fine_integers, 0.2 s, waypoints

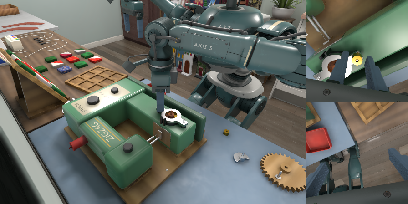R 347 -230 236, 0 0 -100, 0 -100 0, 110. L 465 158 132, 0 0 -100, -53 -85 0, 31. Base. Camera 723 543 471, -42 -69 -58, -85 53 -1
34702,-22991,23641,-31409,-2,6,11000,46463,15774,13154,-30168,8664,33,3060,0,0,0

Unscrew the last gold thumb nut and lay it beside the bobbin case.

34705,-22983,23640,-31412,-4,6,11000,46455,15838,12962,-30165,8662,45,3060,-10,-2,0
